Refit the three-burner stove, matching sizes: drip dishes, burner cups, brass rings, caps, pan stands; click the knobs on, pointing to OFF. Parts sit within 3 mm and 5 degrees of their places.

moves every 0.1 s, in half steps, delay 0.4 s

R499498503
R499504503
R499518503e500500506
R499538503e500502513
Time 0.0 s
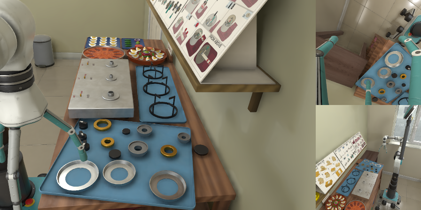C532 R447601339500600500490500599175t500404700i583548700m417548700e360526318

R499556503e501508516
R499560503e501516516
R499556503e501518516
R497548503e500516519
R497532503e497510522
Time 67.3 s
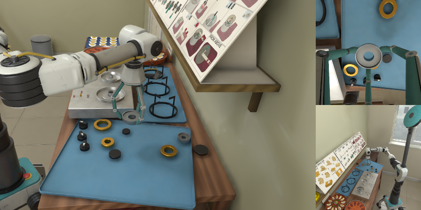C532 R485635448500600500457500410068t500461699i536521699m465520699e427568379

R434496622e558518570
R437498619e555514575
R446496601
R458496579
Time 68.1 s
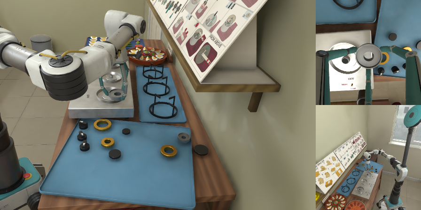C532 R468633482500600499457500410068t500461699i536520699m465520699e444574398

hold
R492498509
R486498521
R477500539
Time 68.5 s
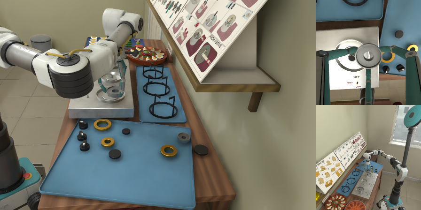C532 R464633489500600500457500410068t500461699i536520699m465520699e447575403

R470500556
R464504564
R464508564
R470518551
R478526536
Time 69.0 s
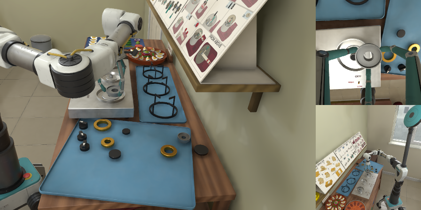C532 R463633491500600500457500410068t500461699i536520699m465520699e448576405

R486530521
R491530511e501504496
R495526504
R496524501502500499500
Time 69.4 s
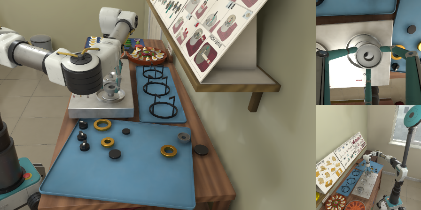C532 R458635500500600499457500410068t500461699i536520699m465520699e452578414

R496516501
R496512499
hold
hold
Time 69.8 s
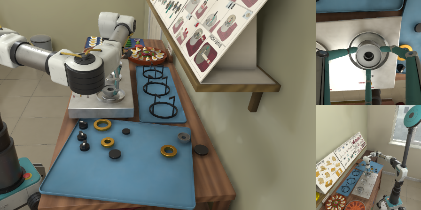C532 R457640503500600500457500410068t500461699i536520699m465520699e453579415

R496500501
hold
hold
Rt500507499i489494498m511494498
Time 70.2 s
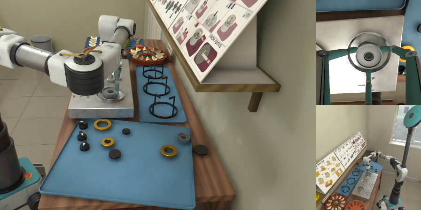C532 R457642503500600500457500410068t500461698i536520699m465521699e453579415

Rt500501500i499500500m500500501
Rt500499500i501501500m499500500
Rt500498500i501501500m498501500
Rt500498500i501501500
Rt500497500i502501500m498501500
Rt500493500i506503500m495503500
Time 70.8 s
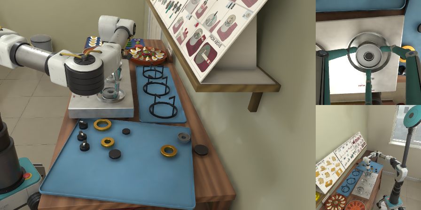C532 R457643503500600500457500410071t500460699i538521699m464522700e453580415

Ri504503500
Rt500496501i502502500m496502500
hold
R498492501m499500500
R497482499
R505466494
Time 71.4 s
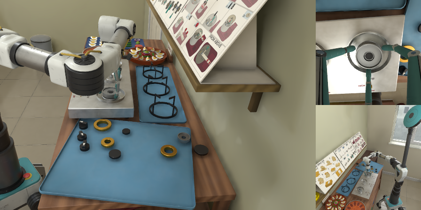C532 R457643503500600500457500410083t500452699i543524699m459524699e453580415

R514450485503500495500
R537444465507502489500t500506500i495497500m505497500
R563452442511502482500t500510500i491494500m509495500
R588468420516504478500t500505500i494496500m506496500
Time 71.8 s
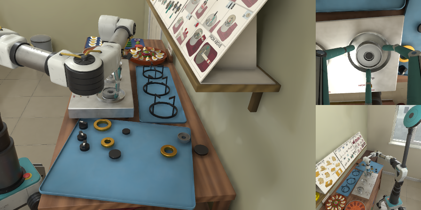C532 R457642503500600500457500410085t500451700i542525699m458525699e453579415

R604484406517504476500t500501500i500499500m501499500
R613498399519504473500t500502500i498499500m502499500
R615506398517504474500t500508499i492495499m508495499
R615514398517504474500t500502500i498499500m502499500
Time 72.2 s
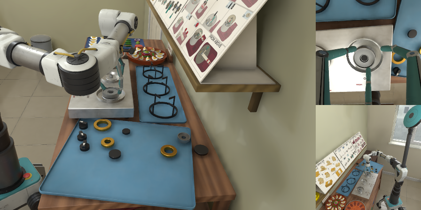C532 R464635498506600504456506410070t500459700i536521699m464521699e451577410

R615520398515504474500t500504500i496498500m505497500
R615526398515504476500t500498501i502502501m497502501
R615528398516504478500t500499500
R615530398515504481500
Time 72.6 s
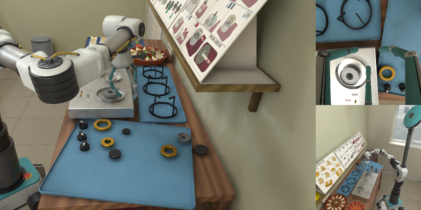C532 R482634484518597513456520413059t500464699i531518699m469518699e440573393

R617530400513504481500
R618528402512504484500
R618526402510504484500e494504494
R607520413508504487500e503508501
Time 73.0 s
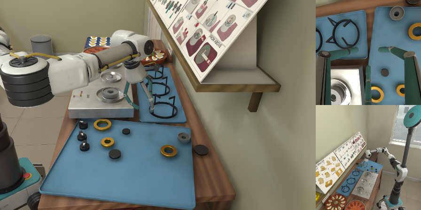C532 R501638469530593521457532416062t500462700i532519700m467519700e430570381

R588512428e508512506
R560506451
R533502473
R513498489501502497500
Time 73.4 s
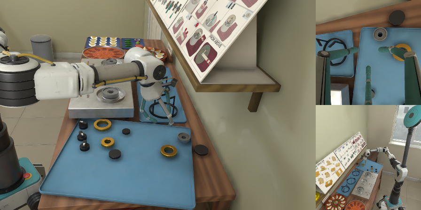C532 R519643455537589526459541419063t500462699i533519700m467519700e425568377

hold
hold
hold
hold
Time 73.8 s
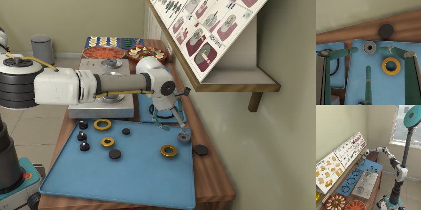C532 R529645447540588527459543420063t500462699i533519700m467519700e426569378

R501506504499500503500
R509516508495500506500
R519532513492500513500
R529544518487500519500
R534550521485500524500
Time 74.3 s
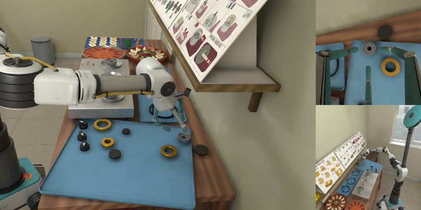C532 R530645447540587527459544420063t500462699i533519700m467519700e426569378

R534548523482500529500
R529542520479500532500
R523534520476500535500
R516524516474500536500
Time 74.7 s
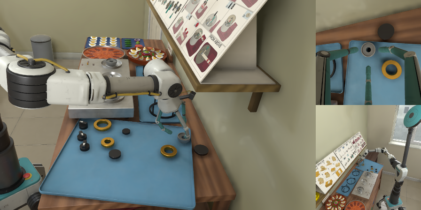C532 R533650448534591524456538418063t500462699i533519700m467519700e431571382

R509516514474500536500
R504510511478500530500
R500504506482500523500
R497500503488500514500
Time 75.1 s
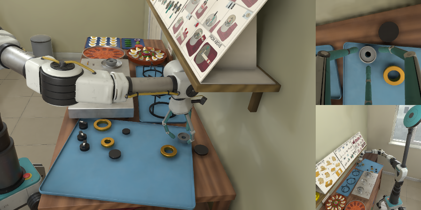C532 R537658450518597513451521415063t500462699i533519700m467519700e443577396

hold
hold
Rt500503500i498498500m503498500
Rt500508500i493495500m508495500
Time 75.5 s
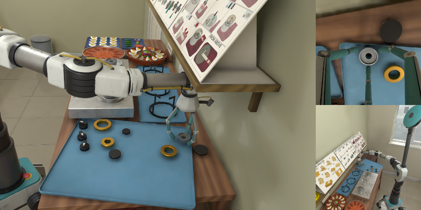C532 R537660451502600502449503414063t500462699i533519700m467519700e452580413

Rt500512500i490494500m511494500
Rt500504499i495497499m505497499
Rt500507498i489494497m510494497
Rt500513496i482488494m517490494
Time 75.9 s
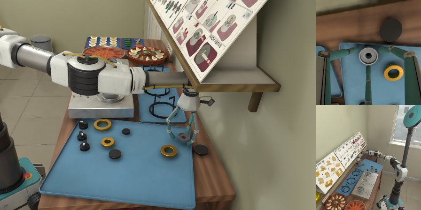C532 R537660451500600500449500414060t500464699i532518700m468518700e453580416

Rt500516496i480487494m519490494
hold
hold
R491496499505500494500
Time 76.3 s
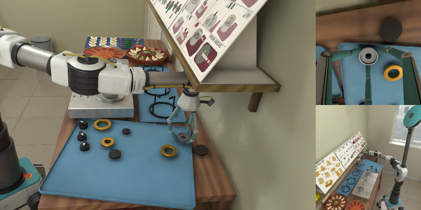C532 R537660451500600500449500414046t500470699i526516699m475514699e453580417

R486494494509500489500i480487493
R474488490515500481500
R464482484521500472500
R453470485525500467500
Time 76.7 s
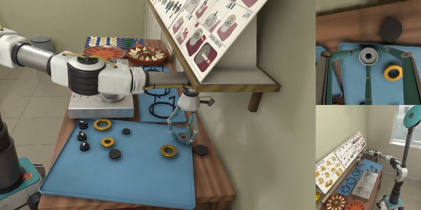C532 R537660451500600500449500414045t500471698i526515699m476514699e453580416

R446460483526500462500
R443446487524500463500
R444438489520500464500
R453440492516500470500
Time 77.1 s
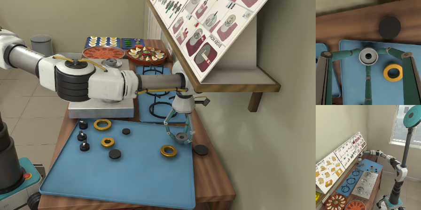C532 R535659450510599507450511414045t500471698i526515699m476514699e448579406

R465450494512500477500
R478468497i481486494
R487482500
hold
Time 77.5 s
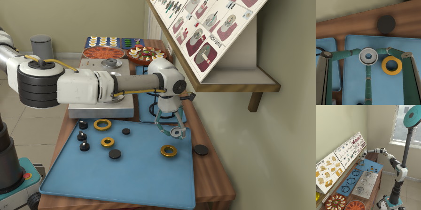C532 R528652448530594519454531417045t500471698i526515699m476514699e435573386

hold
hold
R485490513
R472482530
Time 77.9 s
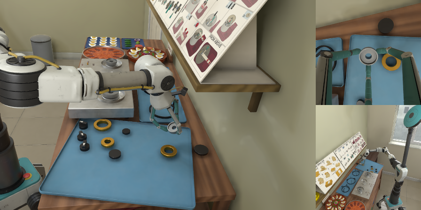C532 R526647448537590522457538418045t500471698i526515699m476514699e427569379

R449466558499500503500
R434450582497500503500
R422438598495500506500
R417434608494500508500
R414442613494500508500
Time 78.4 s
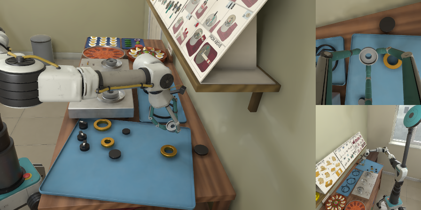C532 R524646450536590522457538418045t500471698i526515699m476514699e427569379

R412452618493500511500
R411468621493500511500
R410480625492500513500e565524574
R410490625492500515500e569518583
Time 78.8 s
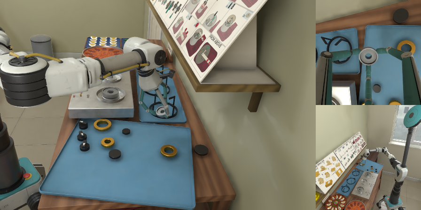C532 R512637464534592520456535417045t500471698i526515699m476514699e429569381

R410494625490500516500e568520594
R410494627490500516500e569516606
R409494628490500516500e566518615
R409496628489500518500
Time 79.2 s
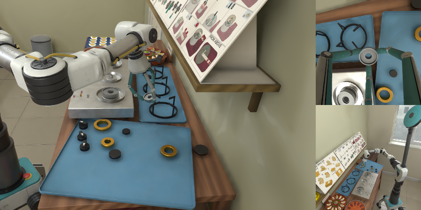C532 R499633483528594517454529416045t500471698i526515699m476514699e438573389

R409494628489500518500i481485494m517489495
R410494625489500518500
R410496625490500520500
R410496625490500520500
